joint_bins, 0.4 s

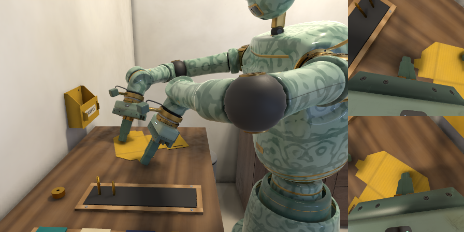R joints 95 22 -82 84 -126 74 -13, 642 -8 17, 29 41 -87, 82 -57 1, 0. L joints 108 39 -100 119 -155 99 65, 565 157 19, 50 8 -86, 17 -98 1, 0. Torso joints 172. Base. Camera 547 771 348, -9 -94 -32, -99 10 -1

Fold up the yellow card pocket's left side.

127 128 127 132 125 128 133 0 125 128 127 128 125 126 130 0 128 128 128 128
